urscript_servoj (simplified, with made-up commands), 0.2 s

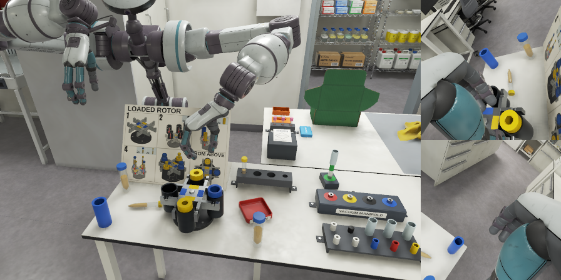R joints 136 30 -82 112 -106 91 -105, 674 42 396, 0 -1 -100, 99 11 -1, 89, tips 22 3 154, 30 114 155, 6 110 154. L joints -24 108 47 102 126 -53 -48, 675 390 209, 0 0 -100, -47 88 0, 42, tips 22 -25 153, 30 -88 155, 6 -87 155. Torso joints 424. Base. Camera 1454 551 698, -86 -14 -50, -15 99 -3
right: servoj([2.3664, 0.5188, -1.4392, 1.9484, -1.8473, 1.5833, -1.8300])
right: rq_move(64)
right: set_thumb([0.022, 0.003, 0.154])
right: set_index([0.030, 0.114, 0.155])
right: set_middle([0.006, 0.110, 0.154])
left: servoj([-0.4201, 1.8895, 0.8223, 1.7824, 2.1965, -0.9254, -0.8292])
left: rq_move(164)
left: set_thumb([0.022, -0.025, 0.153])
left: set_index([0.030, -0.088, 0.155])
left: set_middle([0.006, -0.087, 0.155])
set_torso([0.424])
set_base([0.000, 0.000, 0.0000])

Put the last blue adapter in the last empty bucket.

right: servoj([2.2600, 0.5109, -1.4470, 1.9203, -1.9506, 1.5201, -1.8826])
right: rq_move(93)
right: set_thumb([0.022, 0.009, 0.153])
right: set_index([0.030, 0.104, 0.155])
right: set_middle([0.006, 0.099, 0.154])
left: servoj([-0.3917, 1.8396, 0.8249, 1.7525, 2.2016, -0.9987, -0.8742])
left: rq_move(143)
left: set_thumb([0.022, -0.021, 0.153])
left: set_index([0.030, -0.094, 0.155])
left: set_middle([0.006, -0.093, 0.155])
set_torso([0.426])
set_base([0.000, 0.000, -0.0001])
